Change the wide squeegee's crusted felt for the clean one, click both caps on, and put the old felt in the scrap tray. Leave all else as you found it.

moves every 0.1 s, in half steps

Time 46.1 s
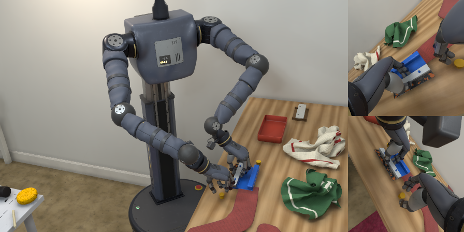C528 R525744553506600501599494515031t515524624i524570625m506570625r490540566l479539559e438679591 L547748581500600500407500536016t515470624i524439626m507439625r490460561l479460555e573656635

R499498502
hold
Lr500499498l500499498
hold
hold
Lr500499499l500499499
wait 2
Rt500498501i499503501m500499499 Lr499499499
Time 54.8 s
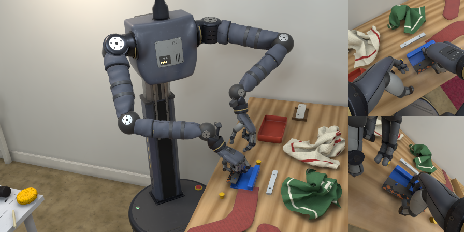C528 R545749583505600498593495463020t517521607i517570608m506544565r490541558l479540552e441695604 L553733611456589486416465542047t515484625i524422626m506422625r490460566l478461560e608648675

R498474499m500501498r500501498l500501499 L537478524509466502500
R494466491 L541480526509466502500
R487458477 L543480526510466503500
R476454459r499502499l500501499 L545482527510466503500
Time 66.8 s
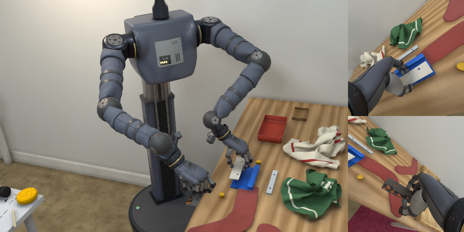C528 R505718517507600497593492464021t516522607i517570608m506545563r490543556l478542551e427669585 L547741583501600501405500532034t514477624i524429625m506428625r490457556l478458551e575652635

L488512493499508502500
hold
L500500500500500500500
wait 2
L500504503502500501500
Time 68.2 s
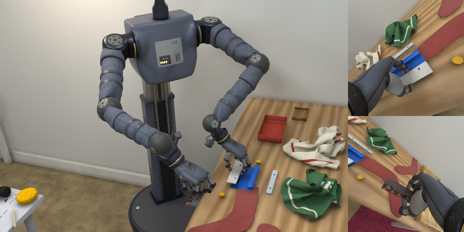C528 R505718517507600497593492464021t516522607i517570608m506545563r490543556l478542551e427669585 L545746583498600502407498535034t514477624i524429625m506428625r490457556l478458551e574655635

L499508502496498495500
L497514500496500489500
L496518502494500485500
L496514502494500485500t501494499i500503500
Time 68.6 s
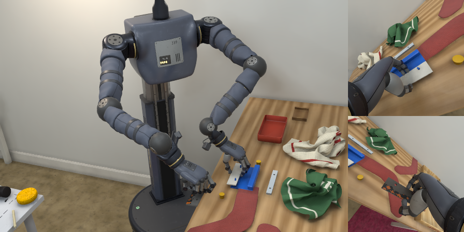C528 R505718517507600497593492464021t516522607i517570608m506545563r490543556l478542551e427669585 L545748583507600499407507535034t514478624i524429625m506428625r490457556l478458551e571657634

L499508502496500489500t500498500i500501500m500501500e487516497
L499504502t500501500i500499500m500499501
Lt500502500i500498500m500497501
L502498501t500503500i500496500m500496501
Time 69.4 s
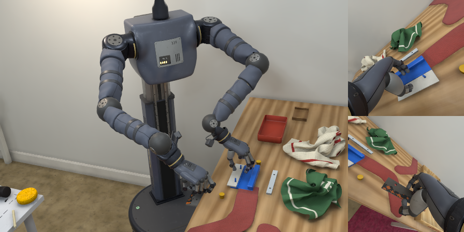C528 R505718517507600497593492464021t516522607i517570608m506545563r490543556l478542551e427669585 L551742580508600498407508535032t515477624i524430625m506429625r490460565l479461558e573654635

L592478462502502507500t500498500m500501500
L598486461502500507500t500495499i499503499m500503499r500499499l500499499
L592494462502500507500t500499500i499501500m500501500r500499500l500500501
L584502466501502506500t500496499i499503499m500503499r500500499l500499500
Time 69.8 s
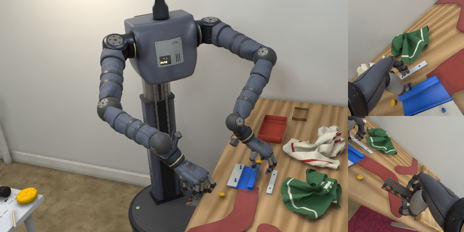C528 R505718517507600497593492464021t516522607i517570608m506545563r490543556l478542551e427669585 L571740572502600500407502536027t515474624i523432625m506431625r490459565l479461559e582650639

L565510474499502504500t500500501i500499500m500501500r500500501l500500501
L543514483500500503500t500495499i500502500m500503499r500500499l500500499
L520510493500500503500t500501500i500499500m500500501r500500501l501500500
Lt500503501i500500501
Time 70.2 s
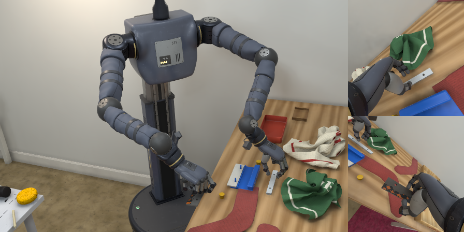C528 R505718517507600497593493464021t516522607i517570608m506545563r490543556l478542551e427669585 L579742569500600500407500536023t515471624i523433625m506433625r490460565l479461559e583652641

L500500500t500504501l500500501
hold
L498502499
L500516500
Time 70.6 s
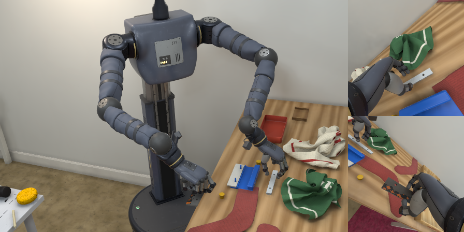C528 R505718517507600497593492464021t516522607i517570608m506545563r490543556l478542551e427669585 L579742568500600500407500536027t515475625i523432626m506432626r490460566l478461560e583652641

L500528500500502500500
L500532500500504500500
L499530502t500495500i501506500m500505500
L500524503t500494500m500506500
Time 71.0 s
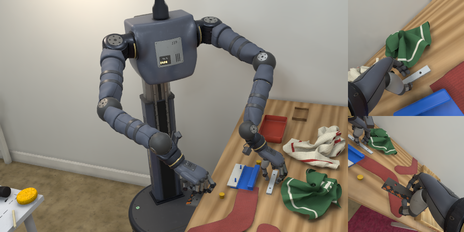C528 R505718517507600497593492464021t516522607i517570608m506545563r490543556l478542551e427669585 L579749569500600500408500538022t515472625i524435626m506434626r490460566l478461560e582656641

L500516500t500494500i500507500m500506500
L500508500t500495500i500507500m500506500
L500504500t500499499i500502499m500501499
Lt501494498i499503498m500502498r500500499l501500499
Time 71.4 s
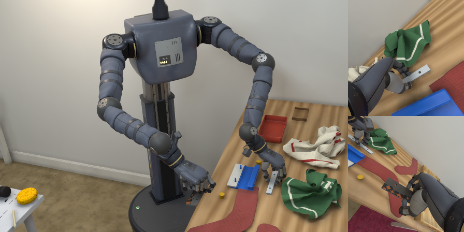C528 R505718517507600497593492464021t516522607i517570608m506545563r490543556l478542551e427669585 L579750569500600500408500538017t515471625i524439626m506438626r490460566l478461560e581657641

Lt501489497i499505498m500504498r500500497l501500497
Lt501487496i499506498m500505498
Lr500500497l501500497
L500500500t501488497r500500497l500500497
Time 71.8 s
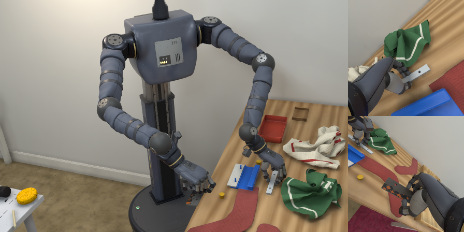C528 R505718517507600497593492464021t516522607i517570608m506545563r490543556l478542551e427669585 L579750569500600500408500538015t515469624i524439625m507439625r490460563l479461556e581657641

L496484502
L489464504r500500497l500500498
L466454512r500500497l500499498
L442456524500498500500
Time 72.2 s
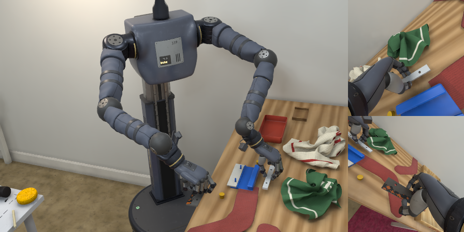C528 R505718517507600497593493464021t516522607i517570608m506545563r490543556l478542551e427669585 L574743570500600500407500538015t515469624i524439625m507439625r491460559l479460553e583653641

L424464530501496498500r500499498l500499498
L417472530
L413482532500498500500
L416490531t502488497r499499499l500499499
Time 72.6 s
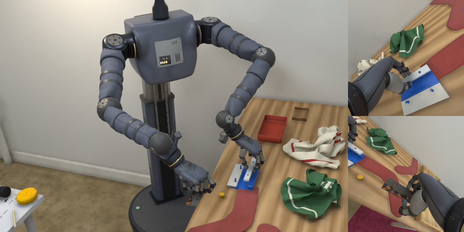C528 R505718517507600497593493464021t516522607i517570608m506545563r490543556l478542551e427669585 L556738577501600500407501536015t515469624i524439625m507439625r491459558l479459552e580650638

L431500528
L449510521
L472518511r500499499
L488520503
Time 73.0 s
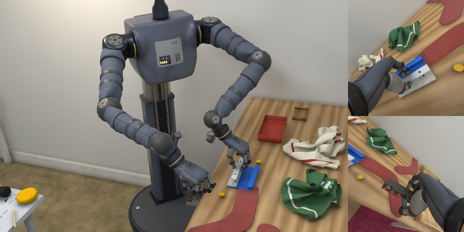C528 R505718517507600497593492464021t516522607i517570608m506545563r490543556l478542551e427669585 L547741581501600500407501536015t515469624i524439625m507439625r490458556l478459551e576652636

L499514502
hold
hold
hold
L502500501502500504500
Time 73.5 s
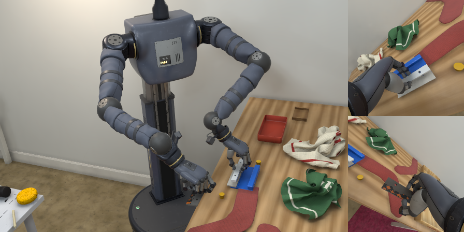C528 R505718517507600497593492464021t516522607i517570608m506545563r490543556l478542551e427669585 L547742581500600500407500536015t515469624i524439625m507439625r490458556l478459551e575653636

L503504502
L504506501502500504500
L502508501
L500508500
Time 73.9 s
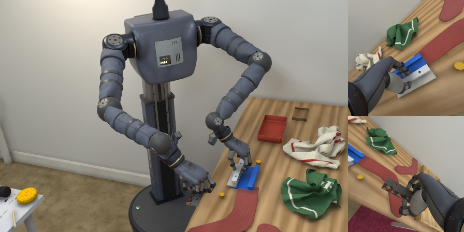C528 R505718517507600497593493464021t516522607i517570608m506545563r490543556l478542551e427669585 L547743581498600501407497536015t515469624i524439625m507439625r490458556l478459551e576654636

L499508502
hold
Ri500495499 L500500500
hold
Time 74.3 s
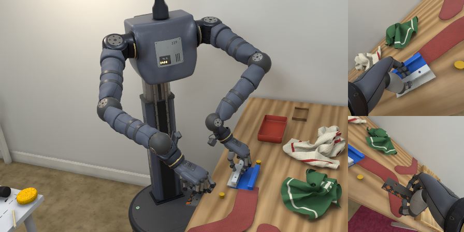C528 R505718517507600497593492464021t516522607i517570608m506545563r490543556l478542551e427669585 L547744581498600501407497536015t515469624i524439625m507439625r490458556l478459551e576654636

hold
Ri501494498 L500506500
L500514500
L500516500
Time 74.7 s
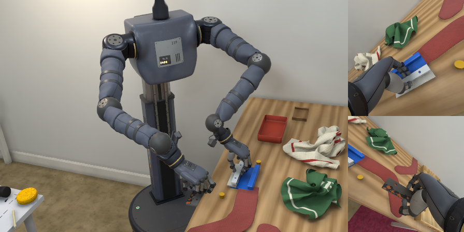C528 R505718517507600497593492464020t516522607i517570609m506545563r490543556l478542551e427669585 L547745581498600501407497536015t515469624i524439625m507439625r490458556l478459551e575655636

L500512500t501491498i499505499m499504499
Lt500497500i500502500m500501500
Lt500501500i500499500m500499500
L500496500t500502500i500498500m500498500
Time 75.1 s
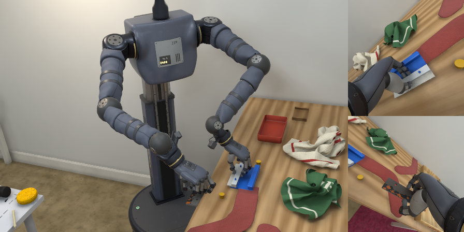C528 R505718517507600497593492464020t516522607i517570609m506545563r490543556l478542551e427669585 L547747581498600501407497536017t515470625i524438626m507438626r490458556l478459551e575656636

L500494500t500503499i500497499m500497499
L502476504498500499500t500504500i500496500m500496500
L509460512i500495500m500495500r500500503l500500503
L531458531500500497500t500502500r500501504l500501503
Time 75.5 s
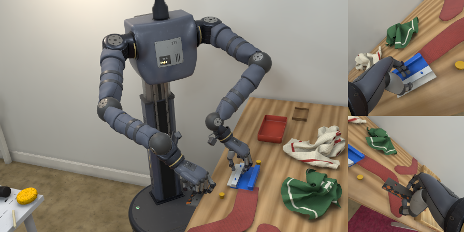C528 R505718517507600497593492464020t516522607i517570609m506545563r490543556l478542551e427669585 L548742582498600500407498536026t515474625i524434626m506433625r490458557l478459552e577653637

L555470557499500494500r500502507l501502506
R502498501 L568482572498502493500i499499500l500501503
L572492577498502496500r500501505l500500503
L571498575498500496500r500500502l500500502
